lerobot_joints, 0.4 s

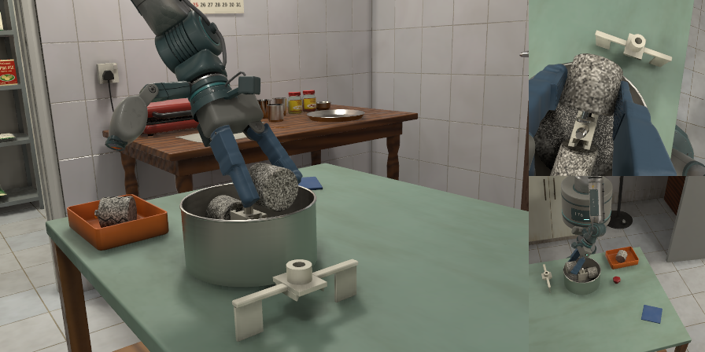R joints -16 51 95 -58 42 -54, 662 33 901, 27 -51 -82, -89 -45 -1, 62. Torso joints 246. Camera 577 -661 1101, 14 96 -24, 99 -16 -5
{"j1.pos": -15.8, "j2.pos": 51.4, "j3.pos": 94.5, "j4.pos": -57.6, "j5.pos": 42.1, "j6.pos": -53.8, "grip.pos": 69, "t1.pos": 245.9}

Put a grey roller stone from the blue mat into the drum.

{"j1.pos": -16.0, "j2.pos": 55.1, "j3.pos": 93.7, "j4.pos": -60.6, "j5.pos": 40.5, "j6.pos": -49.7, "grip.pos": 48, "t1.pos": 246.0}
